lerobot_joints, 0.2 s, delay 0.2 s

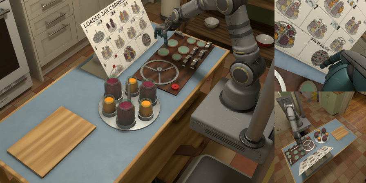R joints 7 22 -12 111 16 11 -12, 522 -141 915, 0 0 -100, 94 -34 0, 48, tips 13 -2 105, 13 80 106, 5 36 62. Torso joints 536. Base. Camera -148 986 1816, 42 -59 -69, -81 -59 0
{"j1.pos": 7.4, "j2.pos": 21.7, "j3.pos": -12.1, "j4.pos": 111.5, "j5.pos": 16.3, "j6.pos": 10.8, "j7.pos": -12.3, "grip.pos": 59, "thumb_x.pos": 12.9, "thumb_y.pos": -1.9, "thumb_z.pos": 104.7, "index_x.pos": 12.7, "index_y.pos": 80.3, "index_z.pos": 105.7, "middle_x.pos": 5.2, "middle_y.pos": 36.4, "middle_z.pos": 62.0, "t1.pos": 536.2, "forward.pos": 0.0, "left.pos": 0.0, "turn_left.pos": 0.0}

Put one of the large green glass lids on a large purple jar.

{"j1.pos": 22.5, "j2.pos": 34.7, "j3.pos": -0.7, "j4.pos": 106.0, "j5.pos": 19.6, "j6.pos": 2.7, "j7.pos": -19.9, "grip.pos": 59, "thumb_x.pos": 12.9, "thumb_y.pos": -1.8, "thumb_z.pos": 104.7, "index_x.pos": 12.7, "index_y.pos": 79.9, "index_z.pos": 105.6, "middle_x.pos": 5.2, "middle_y.pos": 36.2, "middle_z.pos": 61.3, "t1.pos": 536.2, "forward.pos": 0.0, "left.pos": 0.0, "turn_left.pos": 0.0}
